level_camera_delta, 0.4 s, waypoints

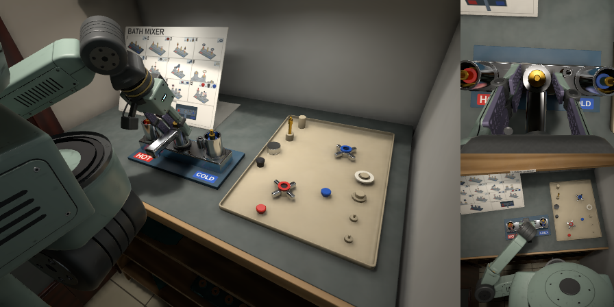R -159 301 535, 22 88 42, 89 -1 -45, 45. Base. Camera 403, -5 59 81, 100 9 0

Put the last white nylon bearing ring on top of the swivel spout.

R511454497497495502500
